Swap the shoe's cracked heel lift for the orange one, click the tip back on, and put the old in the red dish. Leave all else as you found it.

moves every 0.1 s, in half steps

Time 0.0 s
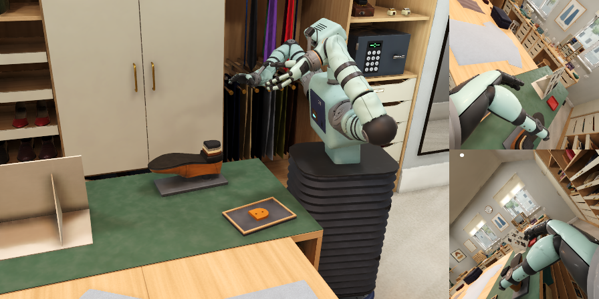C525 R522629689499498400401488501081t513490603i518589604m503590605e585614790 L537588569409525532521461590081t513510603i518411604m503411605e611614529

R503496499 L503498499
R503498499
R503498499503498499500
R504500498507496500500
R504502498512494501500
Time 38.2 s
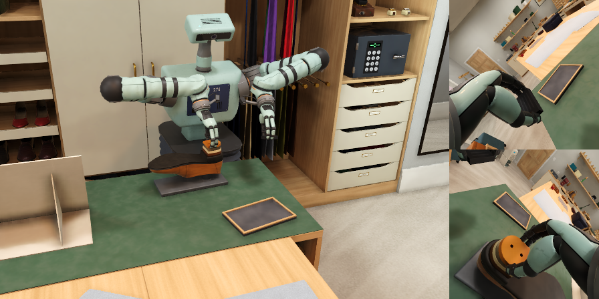C525 R491658601502600500538499407048t513508605i518568605m503569605e409610602 L540651600501594466479533592045t512488605i517432605m503431605e594600678

R499506502
R499508502
R499508502
R499506502
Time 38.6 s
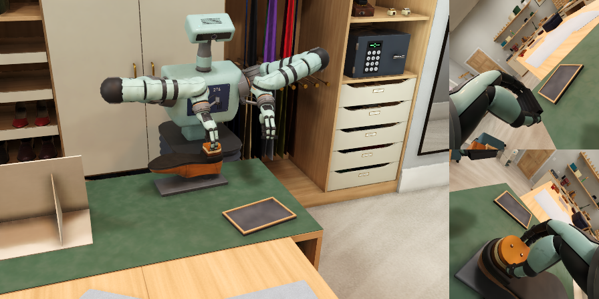C525 R491660600502600499538499407048t513508605i518568605m503569605e409611601 L540651600501594466479533592045t512488605i517432605m503431605e594600678

R499504502
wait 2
Rt500511499i499493499m501496500
R499502502t500504500i500498500m500499500
R499500502t500499500i500501500m500501500
R498496503t500499500i500501500
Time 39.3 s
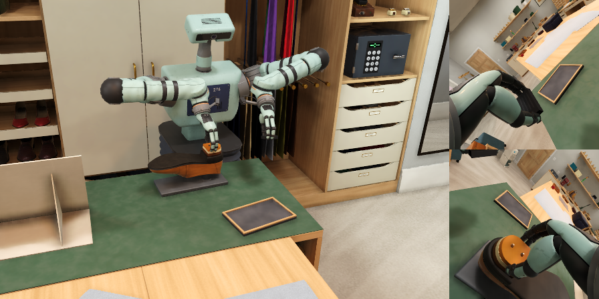C525 R491661600502600499538499407050t513507605i518569605m503570605e409612601 L540651600501594466479533592045t512488605i517432605m503431605e594600678

R498480503t500498500i500502500m500502500
R496464499t500498500i500502500m500502500
R479460488496502499500t500495500i500506500m500506500e473490511
R457466474491502499500t500490500i500511500m500511500e449498519
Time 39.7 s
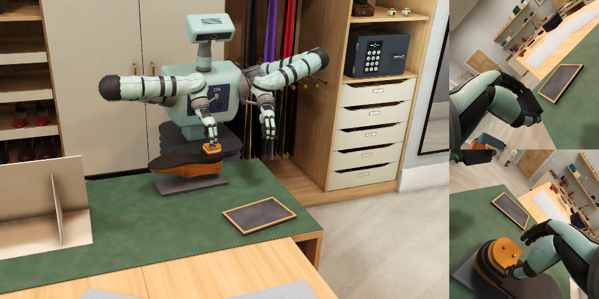C525 R489655599502600498537498407055t513505605i518572605m503573605e407609603 L540651600501594466479533592045t512488605i517432605m503431605e594600678

R436480459487504498500t500486499i500512500m500515500
R421490449484506499500t500488499i500510500m500513500 L494496501
R413496446484506499500i500508499 L477494502504498501500
R414496445482506498500 L457492503511494502500
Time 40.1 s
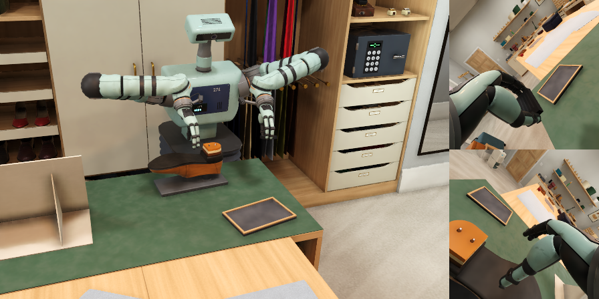C525 R473653588503599487534487407081t513490604i518587605m503588605e388610611 L538651600501595467479532592045t512488605i517432605m503431605e593599677

R416498446479506498500 L436490502516492501500
R416500446479508498500m500501500 L418488500518490502500
R415500447478508497500 L403492500519490503500
R417500449477508499500 L395496502522490503500
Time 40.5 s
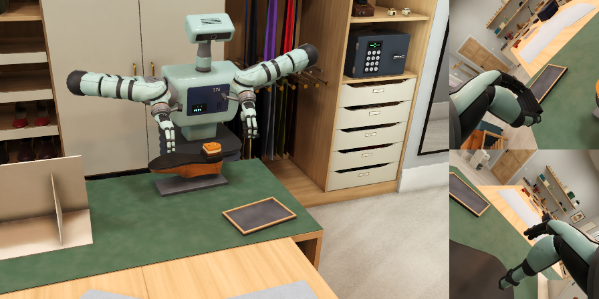C525 R454653575505596472528472408081t513490603i518588605m503590605e373612625 L520650600501598481472519594045t512488605i517432605m503431605e578594665

R428500454479508498500 L396502504522490503500
R438500460482506498500 L398506504519490503500
R454500471485504497500 L413510504515492503500
R469500482488504499500 L428512502512494503500
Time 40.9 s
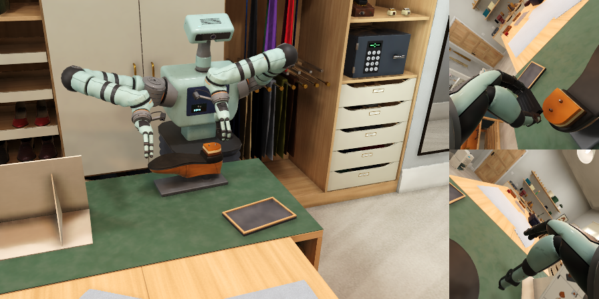C525 R440654565505591459524459412081t513490603i518588605m503590605e366611636 L498652600500600496464504593045t512488605i517432605m503431605e557592654

R487498491 L447508503508496503500
R498496499 L466504504505498503500
L485502504
Lt502460486m501514497
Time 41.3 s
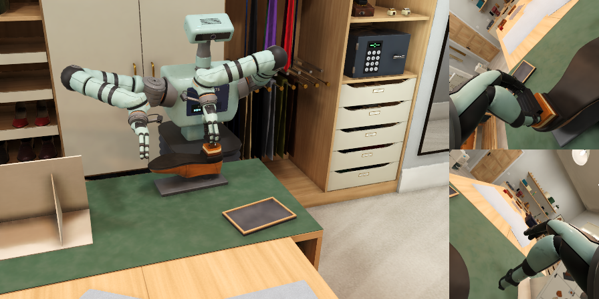C525 R438654563504590457523457412081t513490603i518588605m503590605e366611637 L490653601498600501462498593045t512488605i517432605m503431605e549594651

hold
hold
hold
hold
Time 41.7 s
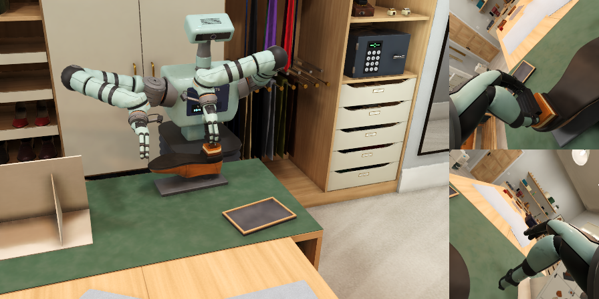C525 R438654563504590457523457412081t513490603i518588605m503590605e366611637 L490654601498600501462499593045t510488604i517432605m504430606e550594651

hold
L503496502t506460486m500516497
hold
hold
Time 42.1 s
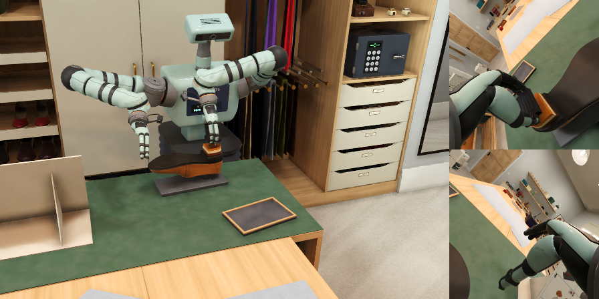C525 R438654563504590457523457412081t513490603i518588605m503590605e366611637 L490653600498600501462499593045t510488604i518432605m504430606e550594651

hold
L501500503499496497500t507460486m500516496
L499504502498492496500
L498506503498492496500
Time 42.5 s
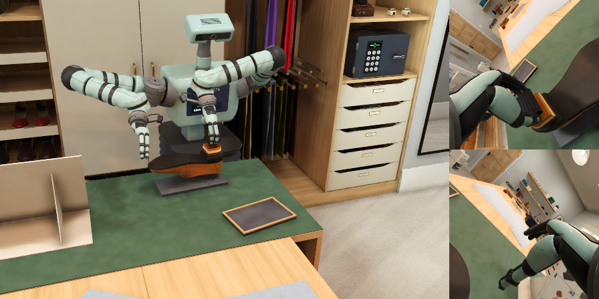C525 R438654563504590457523457412081t513490603i518588605m503590605e366611637 L490655600500600500459500591045t512488604i517432605m503431606e548594651

R501496503 L499508504498492496500
L501512503
L501512503
L503510502
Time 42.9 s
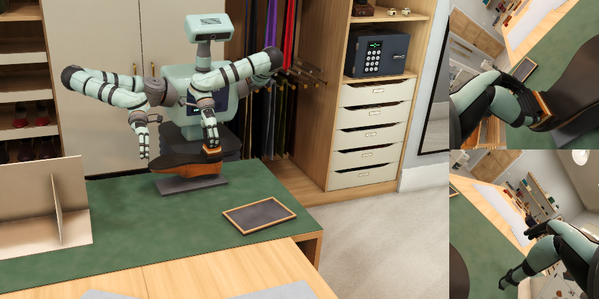C525 R438654563504590457523457412081t513490603i518588605m503590605e366611637 L489658600501600499456501590045t512488605i517432605m503431606e546594650

L503508502
L501508503
L501510503
L501516503
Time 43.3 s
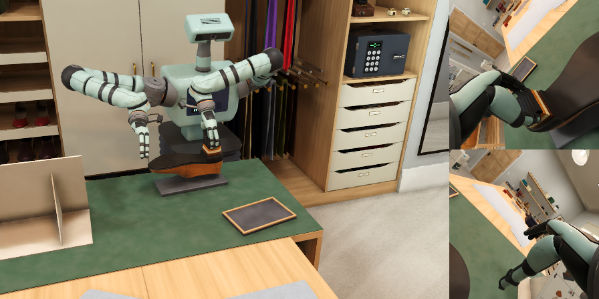C525 R438654563504590457523457413081t513490603i518588605m503590605e366611637 L490659600501600499457502590045t512488604i517431605m503431606e546595650

L501522503
L501524503e498522489
L501528503
hold
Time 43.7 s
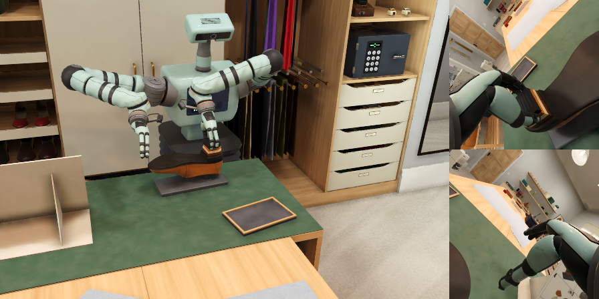C525 R438654564504590457523457413081t513490603i518588605m503590605e366611636 L489660600501600498456502590045t512488604i517431605m503430605e546597649

hold
L501514503
L502504504
L502496504
L501492503
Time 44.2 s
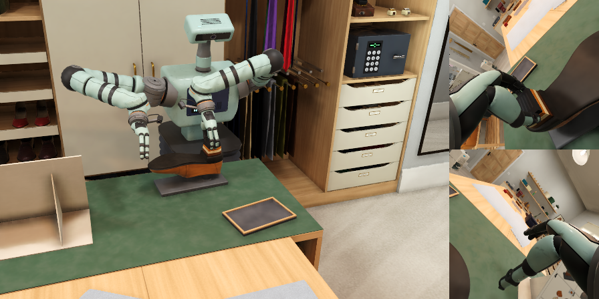C525 R438654563504590457523458412081t513490603i518588605m503590605e366611636 L489659600501600499457501590045t512488604i517431605m503431605e546596649

L501492503
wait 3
L502496504t502478496i500514498m500508499
Lt500501500i500501500m500501500
Li500499500m500499500
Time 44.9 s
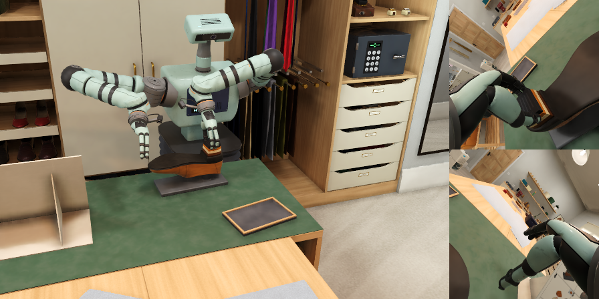C525 R438654563504590457523457412081t513490603i518588605m503590605e365611637 L490659600501600499457501590046t512490605i517431605m503430606e546596649

L501492503t500501500i500498500m500498500
L502476504t500501500i500498500m500498500
L509460504498500499500t500502500i500498500m500497500
L536464497493504500500t500509499i500492500m500492499
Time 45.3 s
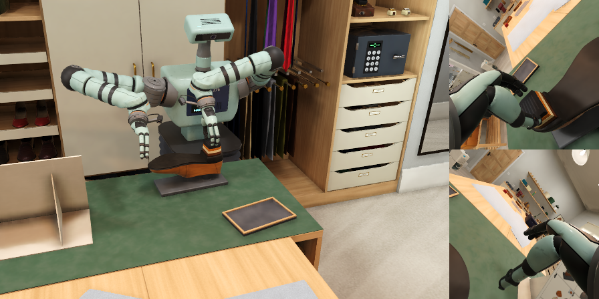C525 R438654563504590457523457412081t513490603i518588605m503590605e366611637 L490655600501600499457502590051t512492605i517428605m503428606e547593651

L566476489487510498500t501512499i500487500m500488499
L589484486482512498500t501515500i500488500m500485500
L600488483479514498500t501513499i500491499
L602490484477516499500t500508499i500495499e602518538
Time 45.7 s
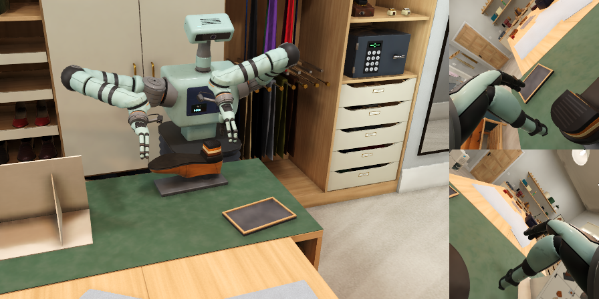C525 R438654563504590457523457412081t513490603i518588605m503590605e366611637 L508651596502599486465514593081t513508604i517414605m503412606e564592657

L599488485476516500500e601526544
L588490487477516499500e588528545
L576492491479514498500
L556492492484510499500
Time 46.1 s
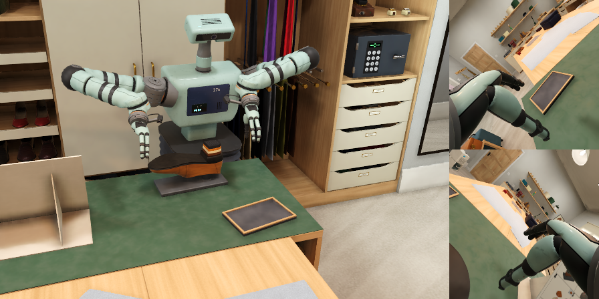C525 R438654563504590457523457413081t513490603i518588605m503590605e365611637 L527649592499595469476530592081t513511603i517412605m503411606e584597667

L537494496491506499500
L520496499496504499500
hold
hold
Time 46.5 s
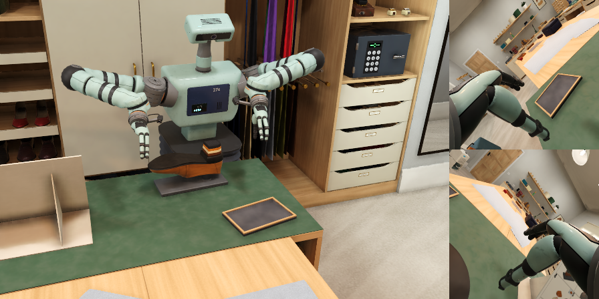C525 R438654563504590457523457412081t513490603i518588605m503590605e365611637 L532648591499594465480534592081t513511603i517412605m503411606e588599671

hold
hold
hold
hold
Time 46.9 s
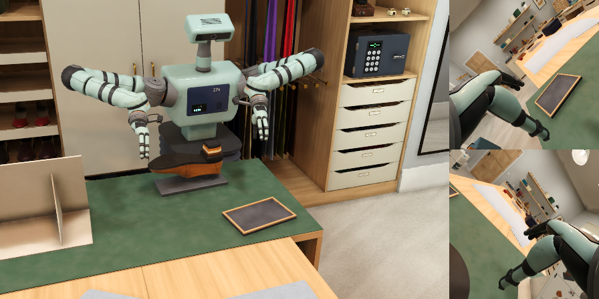C525 R438654563504590457523457412081t513490603i518588605m503590605e365611637 L532649591499594465480534592081t513511603i517412605m503411606e588599671

hold
hold
hold
hold
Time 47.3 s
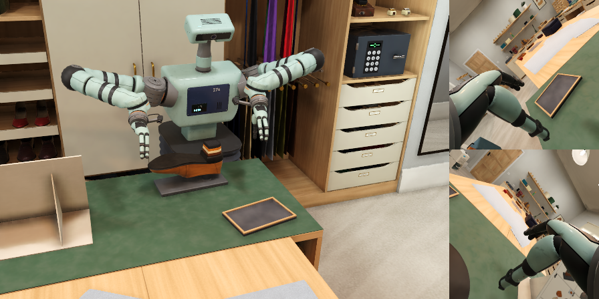C525 R438654563504590457523457412081t513490603i518588605m503590605e365611637 L532649591499594465480534592081t513511603i517412605m503411606e588599671

done
